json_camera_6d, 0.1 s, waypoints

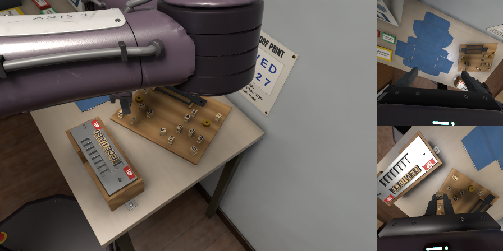R -160 -50 669, -8 60 80, -9 -80 59, 15. L -245 -461 628, -9 61 79, 82 50 -29, 110. Base. Camera 635, 8 -60 -79
{"right": {"position": [-0.160, -0.050, 0.669], "rotation": [-0.993, 0.027, -0.118, -0.092, -0.799, 0.594], "gripper": 0.015}, "left": {"position": [-0.245, -0.461, 0.628], "rotation": [0.572, -0.619, 0.538, 0.816, 0.499, -0.292], "gripper": 0.110}, "base": [0.000, 0.000, 0.000]}

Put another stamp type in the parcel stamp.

{"right": {"position": [-0.161, -0.005, 0.636], "rotation": [-0.959, -0.264, 0.102, 0.271, -0.752, 0.601], "gripper": 0.000}, "left": {"position": [-0.244, -0.461, 0.628], "rotation": [0.578, -0.616, 0.535, 0.811, 0.506, -0.294], "gripper": 0.110}, "base": [0.000, 0.000, 0.000]}
